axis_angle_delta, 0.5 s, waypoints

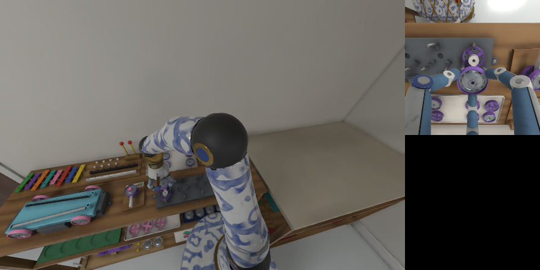R 387 240 889, 0 0 -100, 50 87 0, 50, tips 0 -33 147, 29 17 147, -29 17 146. Base. Camera 22 133 1485, 73 -17 -66, -22 -98 0

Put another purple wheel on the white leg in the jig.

position: -0.8 0.4 -0.4; rotation: 0.22 0.97 0.11 0.4; gripper: 3.6; thumb: 0.0 0.8 -0.2; index: -1.1 -0.6 -0.3; middle: 1.0 -0.6 -0.3
base: 0.0 0.0 0.0
